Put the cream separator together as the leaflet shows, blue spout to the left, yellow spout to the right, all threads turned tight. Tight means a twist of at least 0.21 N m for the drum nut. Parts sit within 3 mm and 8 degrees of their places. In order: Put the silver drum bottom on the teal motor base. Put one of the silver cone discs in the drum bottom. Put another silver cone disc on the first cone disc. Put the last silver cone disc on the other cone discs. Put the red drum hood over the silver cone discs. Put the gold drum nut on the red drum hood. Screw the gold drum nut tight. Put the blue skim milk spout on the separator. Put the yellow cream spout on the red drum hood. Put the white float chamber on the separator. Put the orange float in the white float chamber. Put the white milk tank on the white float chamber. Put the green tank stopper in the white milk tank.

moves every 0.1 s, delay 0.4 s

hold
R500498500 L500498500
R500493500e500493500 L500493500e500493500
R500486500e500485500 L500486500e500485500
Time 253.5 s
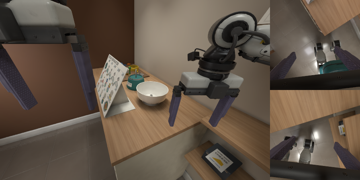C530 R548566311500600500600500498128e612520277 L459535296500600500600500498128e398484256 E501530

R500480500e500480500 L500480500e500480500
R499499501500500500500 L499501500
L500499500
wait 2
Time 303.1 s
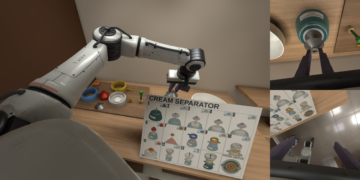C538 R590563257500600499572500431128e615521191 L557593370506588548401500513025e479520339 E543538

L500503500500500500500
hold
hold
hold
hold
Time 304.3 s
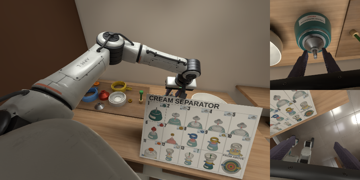C538 R590563257500600499572500431128e615521191 L557600370506588547401500513046e480523339 E543538

L459495513499474500500e489494502
L453502514499470500500e487499504
L447509515499468500500e482504506
L443512516499468500500e477506507
L440514515498469500500e473507507
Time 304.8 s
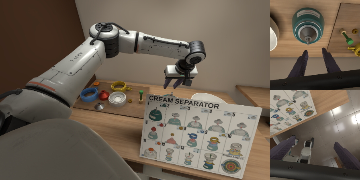C538 R590563257500600499572500431128e615521191 L549586372497588547400500495050e476517339 E543538

L440514513498470500500
L439515510499470500500
L439515507500470499500
L440514503500470499500
L440514499499469500500e466508500
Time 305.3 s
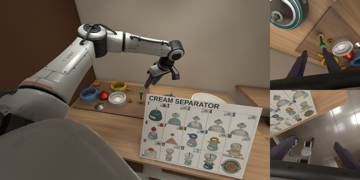C538 R590563257500600499572500431128e615521191 L520590380473590536420500440050e465518342 E543538

L440515496499469500500e464506497
L441514494500470499500
L441514490500470499500
L442514488500470499500
L443514487500470499500
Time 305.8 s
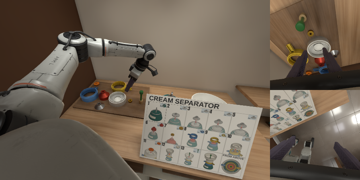C538 R590563257500600499572500431128e615521191 L486599384460591514467500406050e445524344 E543538

L445515487500471499500
L454516489500473500500
L465516492500476500500
L478516495500483500500
L488515497500490500500
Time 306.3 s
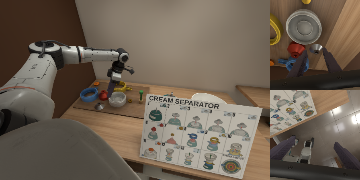C538 R590563257499600499572500431128e615521191 L454607378461592491525500403050e421531339 E543538

L495509499500495500500
hold
hold
hold
hold
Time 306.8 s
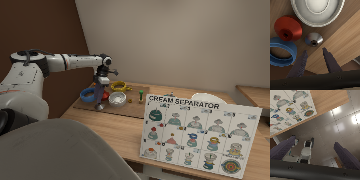C538 R590563257500600499572500431128e615521191 L437615374469592477560500420050e411536334 E543538

L500505500
L500511500
L500514499
L501515499
L501513500
L500509500500500500466
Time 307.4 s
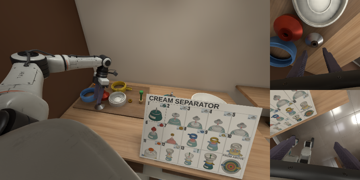C538 R590563257500600499572500431128e615521191 L436617374469592476561500420050e411536334 E543538

L500505500
hold
hold
L500500501
hold
